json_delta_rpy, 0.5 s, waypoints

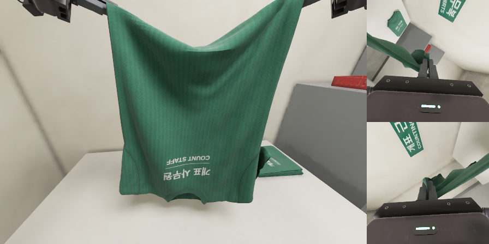R 519 -195 770, 55 79 -28, -48 2 -88, 4. L 517 193 770, 55 -79 -28, 48 2 88, 3. Base. Head 3 24. Camera 147 5 651, 91 5 -41, 5 -100 0

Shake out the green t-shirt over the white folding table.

{"right": {"position": {"x": 0.2, "y": -0.4, "z": 2.0}, "rotation": {"roll": -13.3, "pitch": -15.5, "yaw": 7.8}, "grip": 0.05}, "left": {"position": {"x": -0.1, "y": 1.0, "z": 1.7}, "rotation": {"roll": 13.6, "pitch": -15.6, "yaw": -8.3}, "grip": 0.05}, "head": {"pan": -0.1, "tilt": 0.1}}
